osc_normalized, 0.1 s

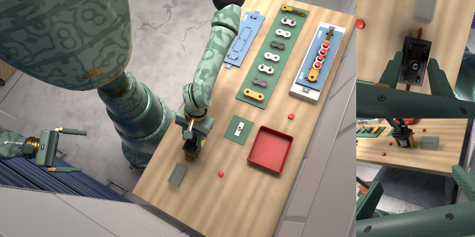R 298 -158 179, 38 82 -42, 90 -43 -3, 110. L 404 189 105, 22 -29 -93, -80 -60 0, 40. Base. Camera 655 156 925, -38 2 -92, 41 90 -15

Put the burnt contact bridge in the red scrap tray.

[0.000, 0.000, 0.000, 0.000, 0.000, 0.000, -1.00, 0.000, -0.002, -0.005, 0.000, 0.000, 0.000, 1.00, 0.000, 0.000, 0.000]
